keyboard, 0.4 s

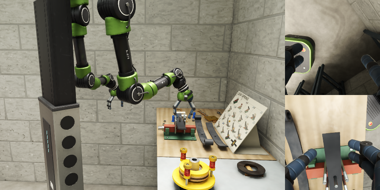R 237 416 1261, -7 99 -10, -100 -7 5, 54, tips 0 -36 146, 12 35 147, -12 35 147. L -211 508 1768, -1 100 0, 79 1 62, 101, tips 0 60 146, 12 -58 147, -12 -58 147. Base. Camera 1435, 0 23 97, 100 -1 0

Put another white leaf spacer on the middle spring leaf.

R> s2 x1 L> r1 s1 B 6 7 -1.1
